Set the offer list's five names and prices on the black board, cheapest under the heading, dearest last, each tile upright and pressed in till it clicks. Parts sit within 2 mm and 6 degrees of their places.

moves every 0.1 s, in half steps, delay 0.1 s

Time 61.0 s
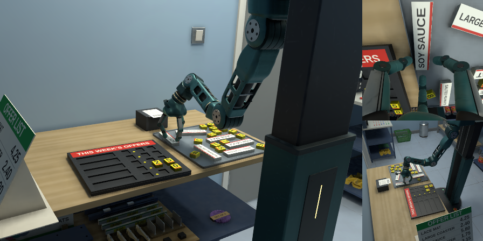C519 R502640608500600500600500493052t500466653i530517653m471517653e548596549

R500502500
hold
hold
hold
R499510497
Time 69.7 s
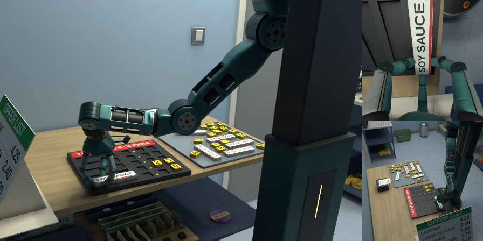C519 R445640508501600500495500400038t500473652i524514652m477513652e509584503

R502504501i486488493m512494495
R500506500i486488493m512494495
Ri486488493m512494495
Ri486488493m512494495
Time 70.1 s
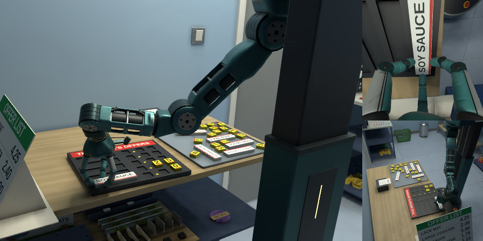C519 R445641508501600500496500400038t500473652i524514652m477513652e509584503

Ri486487493m512494495
Rt501513495i486487493m512494495
Ri486487493m512494495
Rt500507498i493493497m506497498
Rt500499500i499500500m501500500
Ri501500500m499500500
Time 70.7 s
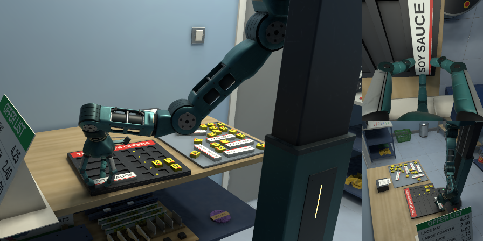C519 R445641508501600500496500400039t500472653i524514652m476514652e509584503

Rt500499500i501501500m499501500
Rt500499500i501501500m498501500
Rt500498500i502501500m498501500
Rt500495500i504502500m496502500
Rm496502500
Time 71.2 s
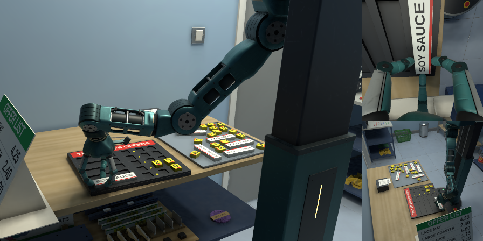C519 R445641508501600500496500400044t500469653i527516653m474515652e509584503

hold
hold
hold
R500494500
R500490500
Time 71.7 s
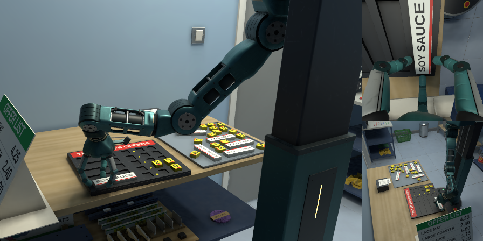C519 R445641508501600500496500400052t500466653i530517653m471517652e509584503

R500486500
R502486501
R502486501
R506488507
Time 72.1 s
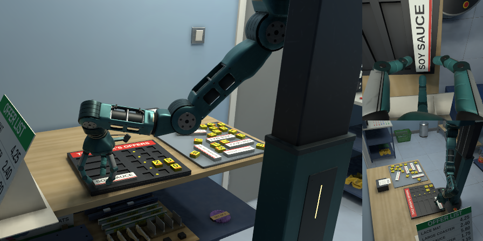C519 R445638508501600500496500400052t500466653i530517653m471517652e509584503

R513488516
R526486532
R542486546499500502500
R557486565
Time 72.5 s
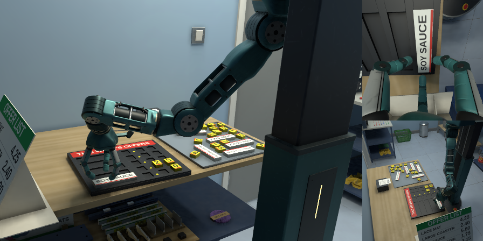C519 R449635513500600500496500400052t500466653i530517653m471517652e514589506

R567486581502496501500
R578486592
R588488594501498498500
R595490592501502498500
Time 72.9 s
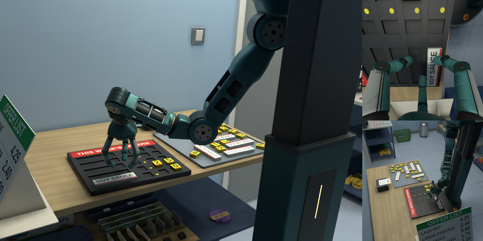C519 R465632530499600500497500400052t500466653i530517653m471517652e529598514

R601492588501506498500
R607494579501512498500
R613498573501518498500
R615502568501522498500
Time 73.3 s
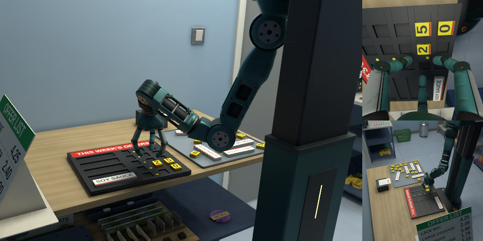C519 R488631548500600500491500400052t500466653i530517653m471517652e546604518

R618504562500526500500
R618508560502526501500
R618512560503526499500
R613514556501524498500
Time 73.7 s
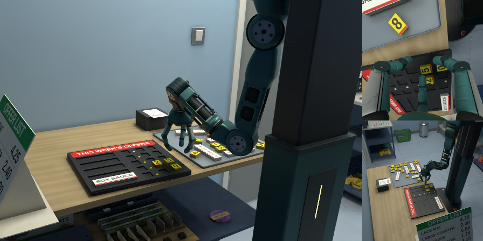C519 R514632562499600499473499404052t500466653i530517653m471517652e561606516

R605516551500522500500
R591516543501518498500
R572516536503514499500
R554516527503512499500
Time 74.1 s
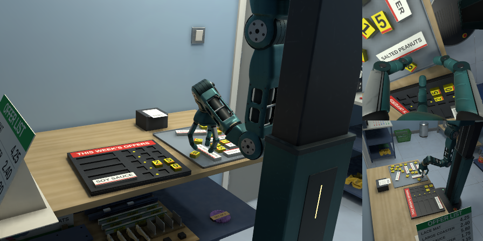C519 R536635572500600499459499409052t500466653i530517653m471517652e568606510

R536516518
R520514510501504498500
R507516503
R502514501
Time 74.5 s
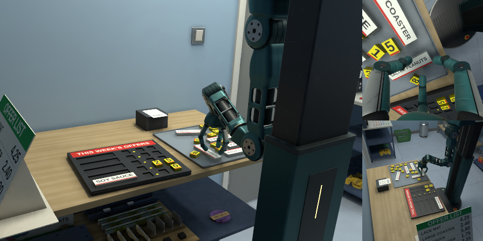C519 R543638575500600499454499411052t500466653i530517653m471517652e568606508

R500510500
R499506502
hold
hold
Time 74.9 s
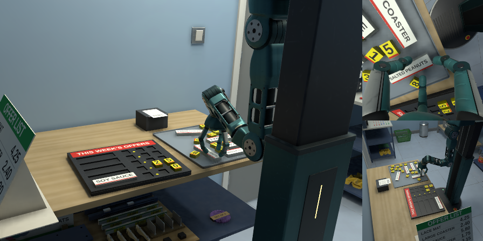C519 R543640575500600500454500411052t500466653i530517653m471517652e569606508

R498500499
hold
hold
hold
R500512500
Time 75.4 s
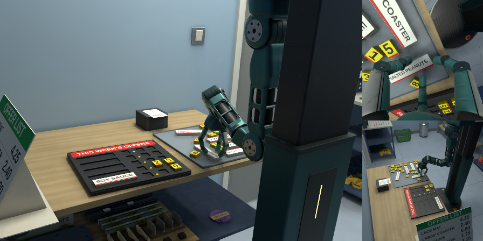C519 R543640575500600500454500411052t500466653i530517653m471517652e569606508

R501522498
R501522498
R498516499
hold
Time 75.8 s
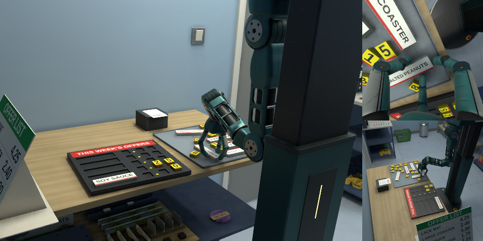C519 R543644575500600500454500411052t500466653i530517653m471517652e570606507

R500502500
hold
hold
Rt500504500i497498500m502499500
Rt500509500i492496500m507496500
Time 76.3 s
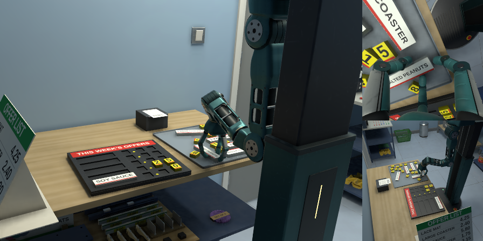C519 R543645575500600500454500411051t500466653i529517653m471517652e570606506

Rt500502499i497498499m503499499
Rt500507498i490494497m510494497
Rt500513495i484491493m517490493
Rt500517494i480488491m521488491
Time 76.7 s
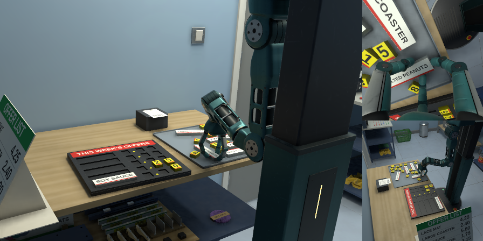C519 R543645575500600500454500411038t500472652i523513652m476514652e570606506

R500498500m519489491
R500494500
R500488500
R500478500
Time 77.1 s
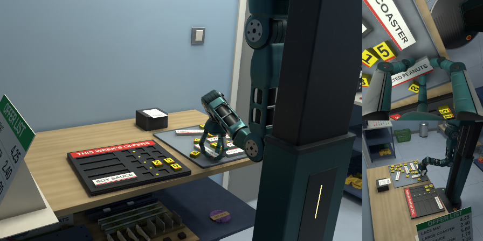C519 R543643575500600500454500411037t500473652i522513652m477513651e570606507

R498470499
R488466498499494502500
R472466494499486502500
R449468489499476504500
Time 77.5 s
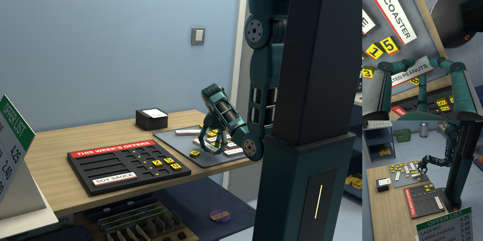C519 R540636574499600500459499409037t500473652i522513652m477513651e568606509

R430472482497466503500
R407476475496454505500
R388480468494444504500
R376486461497438503500
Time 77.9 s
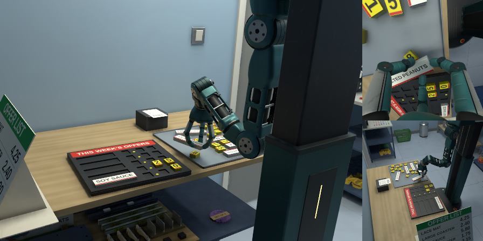C519 R520631569497600496491496401037t500473652i522513652m477513651e563606515

R369490456500436504500
R367492451503436503500
R366492447504438501500
R369492445504438500500
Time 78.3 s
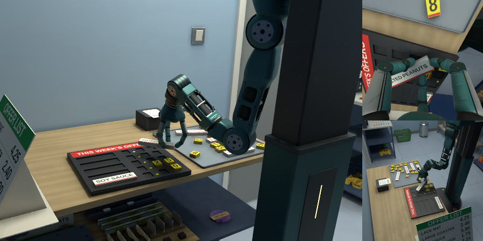C519 R492629559499600497537498407037t500473652i522513652m477513651e551604520

R371490446504438501500
R381486448503442503500
R394484453501448503500
R414486463501456503500
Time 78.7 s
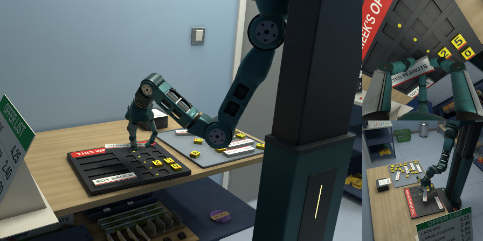C519 R466626548500600500573500431037t500473652i522513652m477513651e535600521

R430488471499464502500
R452492480499476502500
R469494486499484502500i483490491m518488491
R486498492m518488491
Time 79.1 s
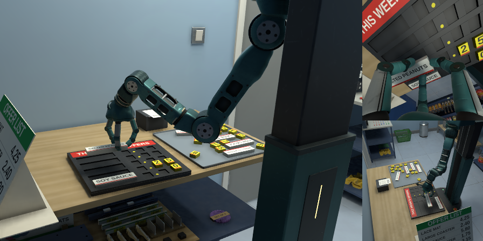C519 R454624543500600500585500448037t500473652i522513651m477513651e527597521

Ri483490492m518488491
Rm518488491
Rm518488491
Rm518488491
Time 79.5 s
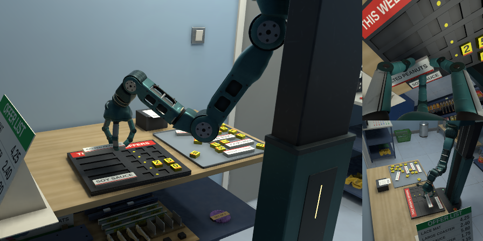C519 R454624543499600500586500448037t500473652i522513651m477514651e527597521

R500510500t500516493m518488491e500510500
R500526500m518488491e500526500
R500542500m518488491e500538500
R499548502m518487491e503542499
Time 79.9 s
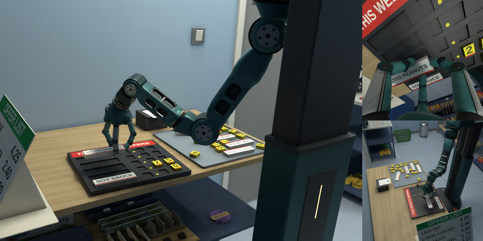C519 R454630543499600499586500448037t500473652i522513651m477514651e527601521

R500548500m518487491e503542499
R500542500m518487491e500542500
R500530500m518487491e496540500
R500514500m518487491e493526502
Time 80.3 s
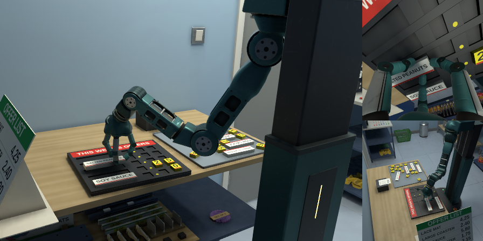C519 R454639543500600499586500448037t500473652i522513651m477514651e527611521

Rm518487491
Rm518487491
Rm518487491
Rm518487491
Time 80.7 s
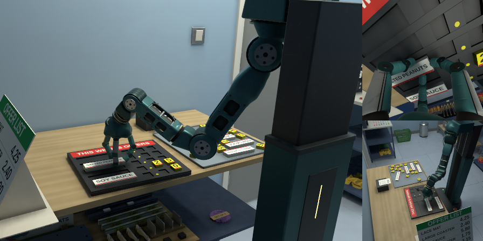C519 R454639543499600499586500448037t500473652i522513651m477514651e527612521

Rm518487491
R502504501500498500500m518487491
R502508501499496502500m518487491
R502508501m518487491
R502506501499498502500m518487491
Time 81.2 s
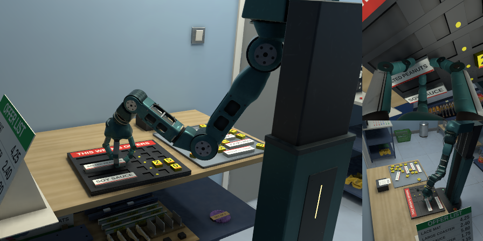C519 R454641543499600499586501450037t500473652i522513651m477514651e528612522

R500504500m518487491
R500504500m518487491
R500504500m518487491
R500506500m518487491
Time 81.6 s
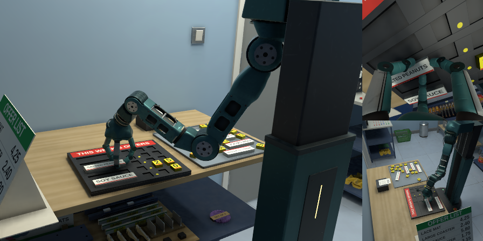C519 R454642543498600499587501450037t500473652i522513651m477514651e529612522

Rm518486491
Rm518486491
Rm518486491
Rm518486491
Rt500513495i487492494m514489493
Rt500505498i495497498m506496498
Rt500499500i501500500m499500500
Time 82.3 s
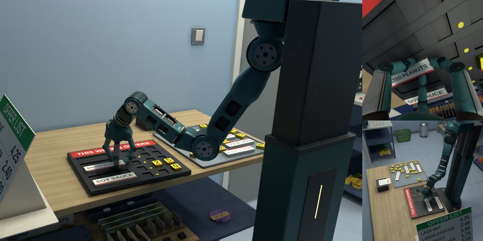C519 R454642543498600499587501450037t500473652i522513651m476514652e529613521

Rt500499500
Rt500499500i502501500m499501500
Rt500498500i502501500m499501500
Rt500496500i504502500m497502500
hold
Ri504502501m497502500
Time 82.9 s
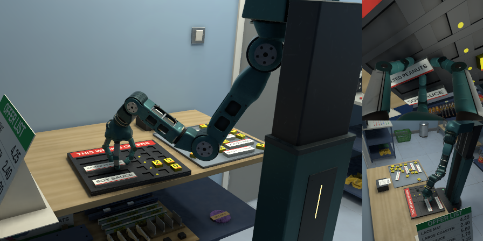C519 R454642543498600499587501450044t500468652i525514651m473515652e529613521

hold
Ri503502501
R500498500t500501500m501500500
R500494500
R500486500
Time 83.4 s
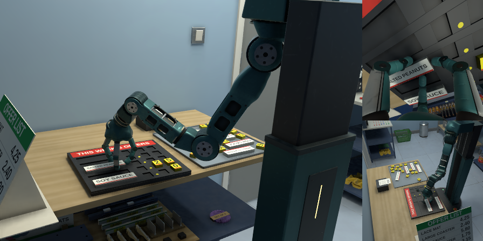C519 R454642543498600499587501450049t500467652i528516652m471517652e528612522

R500478500t500499500m499500500
R500480500
R502486501
R510488506500506500500t500499500
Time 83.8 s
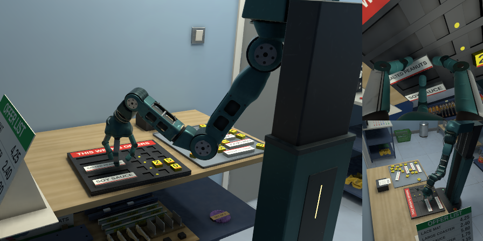C519 R454638543498600499587501450050t500467652i529517652m471517652e527612522

R522486515501512498500m499500501
R544486525501520498500
R563486537501530498500
R584488549499540497500
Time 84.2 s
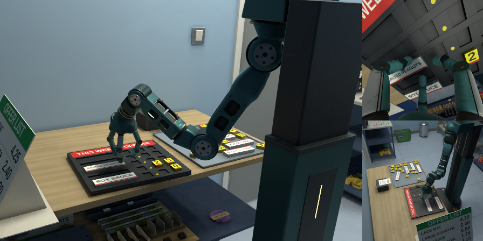C519 R461635547499600500580501441051t500466652i529517652m470517653e531613523

R600486558499546497500i501501501
R613488563501552498500
R617490564501556496500
R621492564501558496500
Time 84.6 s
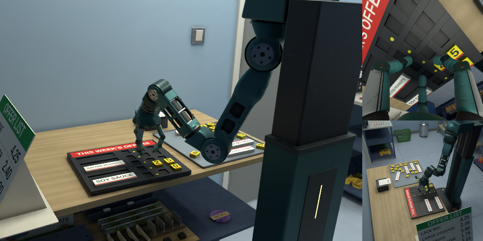C519 R484632559499600499554500416052t500466652i530517653m470517653e541617524

R622492562501556498500
R624496562501558498500
R625498561501560498500
R625500559501560498500
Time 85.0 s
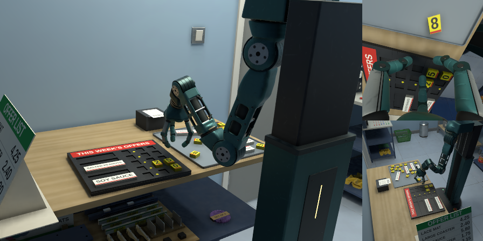C519 R510631572499600500513500401052t500466652i530517653m470517653e551619525

R628502558500560496500
R629504554500560496500
R630504552499562497500
R628508551501562498500
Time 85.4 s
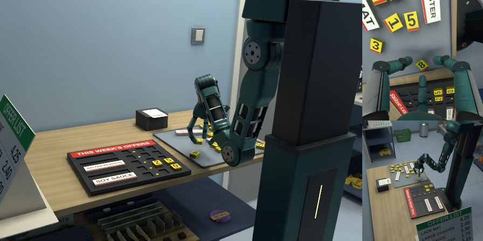C519 R538631583499600499469499405052t500466652i530517653m470517653e558620527

R626512551501562496500
R620516544501558496500
R610516538501554498500
R591514531501544498500
